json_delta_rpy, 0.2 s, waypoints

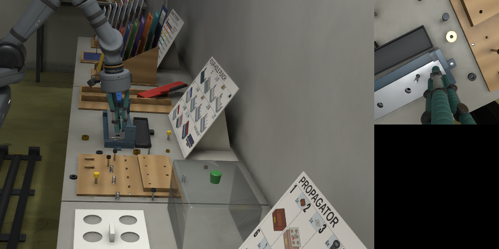R 523 122 58, 17 -4 -99, 25 -96 9, 16. Base. Camera 396 -1597 742, 19 92 -35, 98 -16 12

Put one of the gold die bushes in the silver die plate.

{"arm": {"position": {"x": -0.9, "y": -0.9, "z": -1.2}, "rotation": {"roll": 0.1, "pitch": -0.3, "yaw": 0.0}, "grip": 0.07}, "base": {"forward": 0.0, "left": 0.2, "turn_left": 0.0}}
